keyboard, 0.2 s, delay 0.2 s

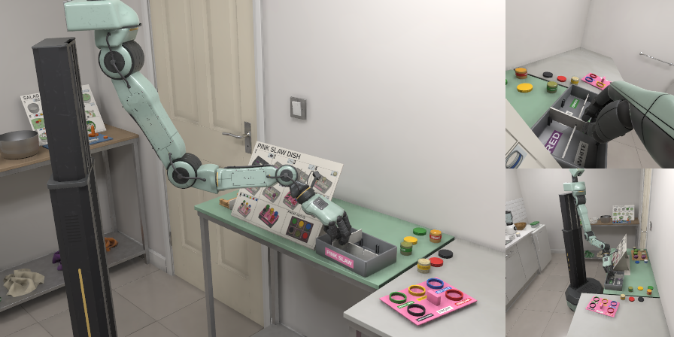R 254 823 1656, 34 94 8, 58 -14 -80, 0, tips 19 48 148, 30 65 149, 7 65 149, -13 51 67. Base. Camera 891, -1 33 94, 100 4 0

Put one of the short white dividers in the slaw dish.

> f5
